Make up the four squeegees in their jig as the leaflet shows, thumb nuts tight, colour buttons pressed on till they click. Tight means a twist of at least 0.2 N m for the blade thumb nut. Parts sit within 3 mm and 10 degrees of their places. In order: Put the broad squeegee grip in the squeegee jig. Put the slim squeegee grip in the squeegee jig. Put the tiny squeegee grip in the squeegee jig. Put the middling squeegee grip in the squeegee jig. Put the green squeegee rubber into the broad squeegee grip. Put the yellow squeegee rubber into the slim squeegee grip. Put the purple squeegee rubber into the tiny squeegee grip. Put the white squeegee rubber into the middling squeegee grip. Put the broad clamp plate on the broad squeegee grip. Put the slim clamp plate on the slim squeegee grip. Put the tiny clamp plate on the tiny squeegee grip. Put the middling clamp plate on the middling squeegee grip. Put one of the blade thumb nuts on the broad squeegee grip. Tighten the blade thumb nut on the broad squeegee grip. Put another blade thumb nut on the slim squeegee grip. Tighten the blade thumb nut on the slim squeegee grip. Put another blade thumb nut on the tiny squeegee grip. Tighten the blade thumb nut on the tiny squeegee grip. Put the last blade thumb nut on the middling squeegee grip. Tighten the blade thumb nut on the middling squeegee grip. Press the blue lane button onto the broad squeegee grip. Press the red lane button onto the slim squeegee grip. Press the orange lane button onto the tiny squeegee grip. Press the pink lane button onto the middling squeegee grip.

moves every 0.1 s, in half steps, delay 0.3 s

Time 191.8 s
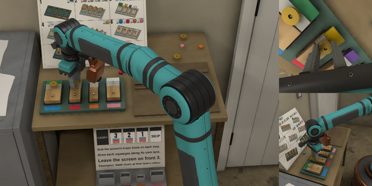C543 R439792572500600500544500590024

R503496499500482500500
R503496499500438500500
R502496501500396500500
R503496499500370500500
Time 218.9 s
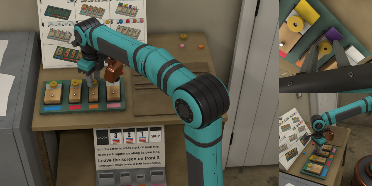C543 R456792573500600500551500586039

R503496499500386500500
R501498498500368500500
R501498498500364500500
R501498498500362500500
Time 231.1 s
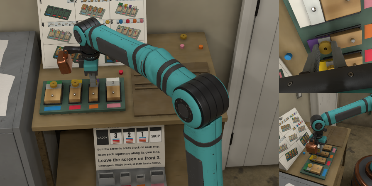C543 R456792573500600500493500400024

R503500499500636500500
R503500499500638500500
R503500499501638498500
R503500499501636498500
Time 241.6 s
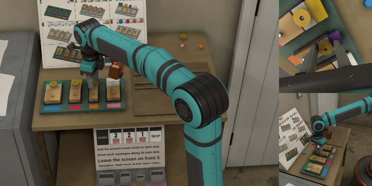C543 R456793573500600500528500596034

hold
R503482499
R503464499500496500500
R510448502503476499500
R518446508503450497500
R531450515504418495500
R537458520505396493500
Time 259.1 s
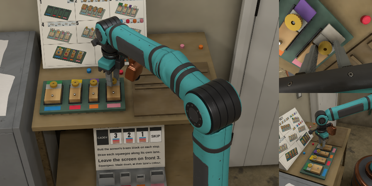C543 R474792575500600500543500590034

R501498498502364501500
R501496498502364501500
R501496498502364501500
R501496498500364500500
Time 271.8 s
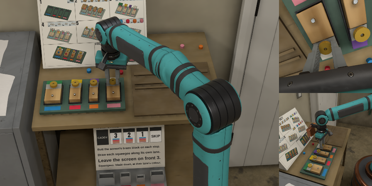C543 R474792575500600500402500520024

R503500499501636498500
R503500499500636500500
R502500501500636500500
R502500501500626500500
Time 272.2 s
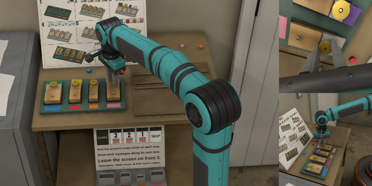C543 R474792575500600500449500586024

R502500501500608500500
R501500498500578500500
R501500498500542500500
hold
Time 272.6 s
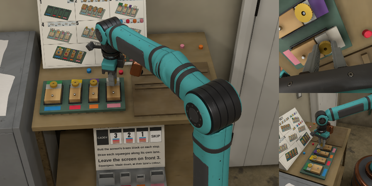C543 R474792575500600500529500596024

hold
hold
R503500499500500500515
R503500499500500500510
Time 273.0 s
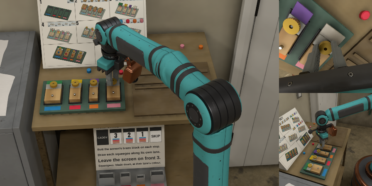C543 R474792575500600500560500580024

hold
hold
R501496498500474500500
R501496498500430500500
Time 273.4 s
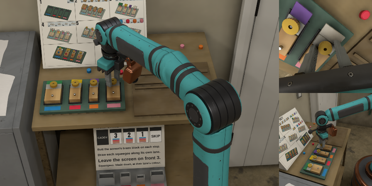C543 R474793575500600500560500580034

R500496500500388500500
R500498500500368500500
R501498498500364500500
R501498498500364500500
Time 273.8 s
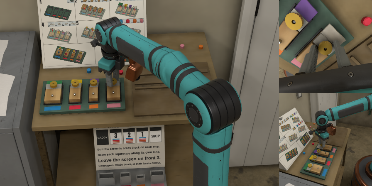C543 R474793575500600500540500592034

R502496496500364500500
R501496498502362501500
R501498498502362501500
R503498499502362501500
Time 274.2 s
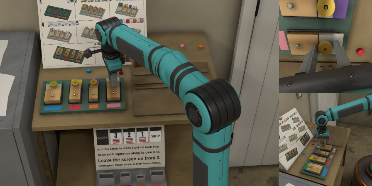C543 R474793575500600500459500591034

R503498499500364500500
R503498499500364500500
R501496498500364500500
R501498498500364500500
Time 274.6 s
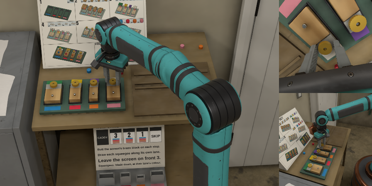C543 R474793575500600500405500531034

R501496498500364500500
R503498499500364500500
R503498499500364500500
R503498499499364502500
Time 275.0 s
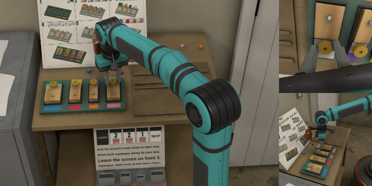C543 R474792575500600500413500451034

R501496498499364502500
R501496498500362500500
R501496498500362500500
R501498498500362500500
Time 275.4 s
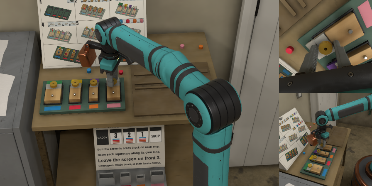C543 R474793575500600500478500402034

R502498501500364500500
R502498501500364500500
R501498498500364500500
R501498498498370499500
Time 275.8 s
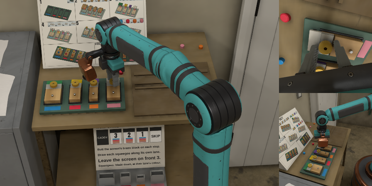C543 R474792575500600500558500418034

R501498498501388498500
R500498500501416498500
R501498498500452500500
hold
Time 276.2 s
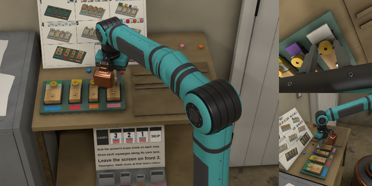C543 R474792575500600500599500486034

hold
hold
R503496499500502500466
hold
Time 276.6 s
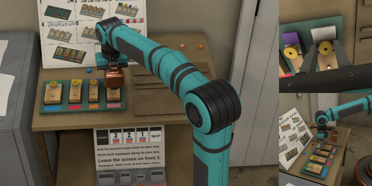C543 R474792575500600500599500515034

hold
R501498498
R501498498500502500500
R501498498500536500500
R501498498500582500500
R501498498500620500500
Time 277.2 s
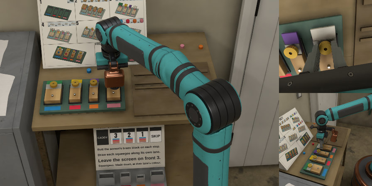C543 R474792575500600500599500514024

R501498498500634500500
R501498498500636500500
R501500498502638501500
R501500498502638501500
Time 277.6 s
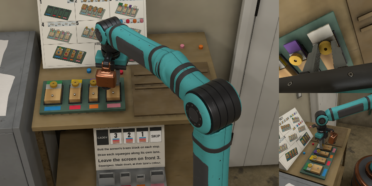C543 R474792575500600500599500486024

R501500498502638501500
R500500500500636500500
R500500500500636500500
R500500500500636500500
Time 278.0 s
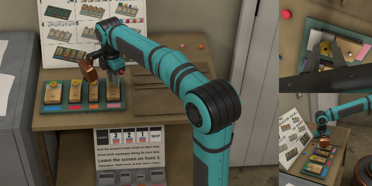C543 R474792575500600500547500412024

R501500498502636501500
R500500500502636501500
R502500501502636501500
R502500501500638500500
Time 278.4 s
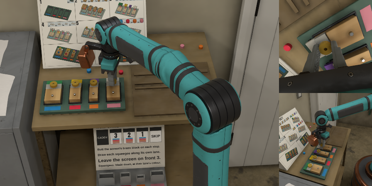C543 R474792575500600499477500403024

R502500501502638501500
R502500501503638499500
R502500501503636499500
R502500501500636500500
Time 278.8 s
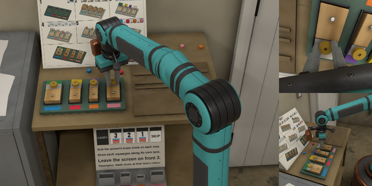C543 R474792575500600499408500461024

R502500501500636500500
R502500501500636500500
R502500501501638498500
R502500501500638500500
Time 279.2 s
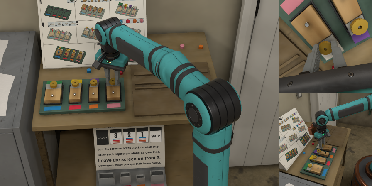C543 R474793575500600500409500542024

R503500499500638500500
R503500499500636500500
R503500499500624500500
R503500499500606500500
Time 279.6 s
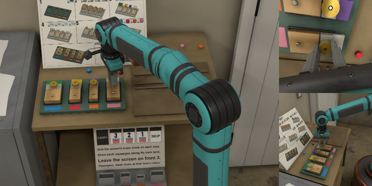C543 R474793575500600500471500596024

R503500499500572500500
R503500499500538500500
hold
hold
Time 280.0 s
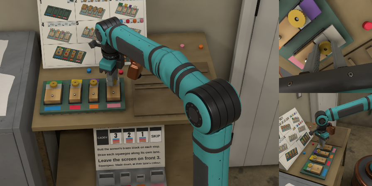C543 R474793575500600500545500589024

hold
R503500499502500501515
R501500498502500501510
hold
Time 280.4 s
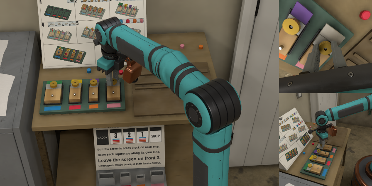C543 R474793575500600500560500580024

hold
R502496501500488500500
R502496501500448500500
R503498499500404500500
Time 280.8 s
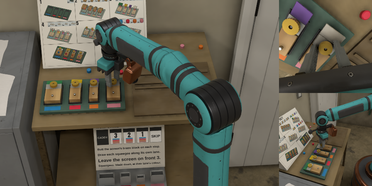C543 R474793575500600500560500580034

R501498498500374500500
R501498498500364500500
R501496498500364500500
R501498498501364498500
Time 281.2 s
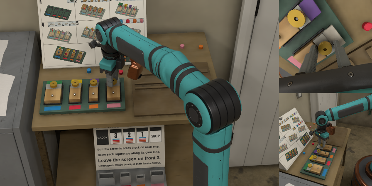C543 R474793575500600500538500593034

R501496498502364501500
R501498498502362501500
R503496499500362500500
R503498499500364500500
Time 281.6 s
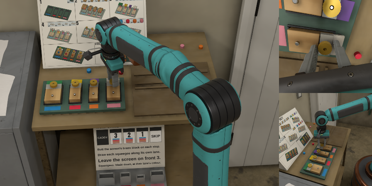C543 R474793575500600500458500591034

R501496498500364500500
R501498498500364500500
R501496498502362501500
R503498499500364500500
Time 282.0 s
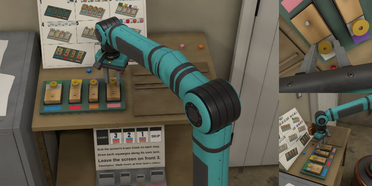C543 R474793575500600500402500519034

R503498499499364502500
R503498499500364500500
R501498498499364502500
R501496498500364500500
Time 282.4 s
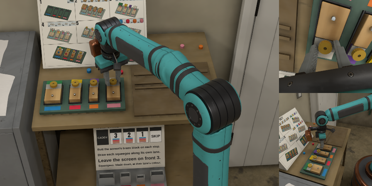C543 R474793575500600500414501449034

R501496498500364500500
R503498499500362500500
R501498498500362500500
R503498499500364500500
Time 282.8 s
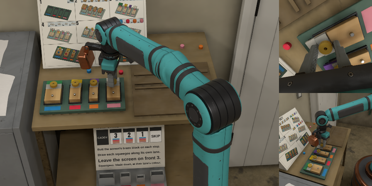C543 R474793575500600500490500400034

R500498500500364500500
R503496499498364499500
R501498498498366499500
R501498498500380500500
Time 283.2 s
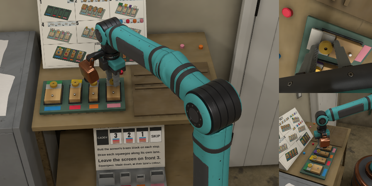C543 R474793575500600501559501420034

R501498498500402500500
R501496498500438500500
hold
hold
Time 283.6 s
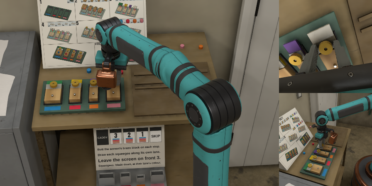C543 R474793575500600500600500495034

hold
R503498499500500500466
hold
hold
